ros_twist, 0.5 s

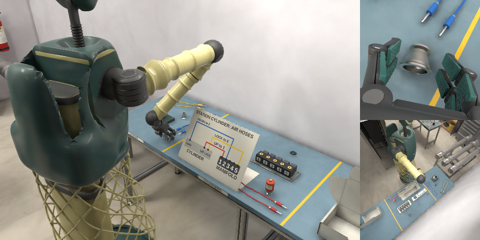R 528 -92 46, 60 0 -80, 1 -100 1, 71. Base. Camera -861 -971 1099, 75 43 -50, 48 -88 -3

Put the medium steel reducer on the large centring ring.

twist: {linear: {x: 0.012, y: -0.001, z: 0.020}, angular: {x: -0.01, y: 0.45, z: 0.00}}
gripper: {position: 0.071}
cmd_vel: {linear: {x: 0.000, y: 0.000}, angular: {z: 0.000}}
